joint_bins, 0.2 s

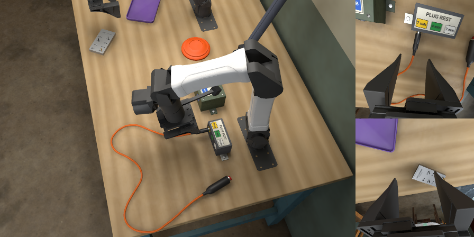R joints 0 23 77 78 88 0, 400 -292 119, 3 4 -100, -1 100 4, 75. L joints 15 6 106 79 88 14, 256 230 101, -19 1 -98, 1 100 1, 53. Camera 432 705 1051, -12 -46 -88, -97 26 -1

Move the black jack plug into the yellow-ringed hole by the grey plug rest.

128 128 128 128 128 128 255 128 123 116 141 130 129 179
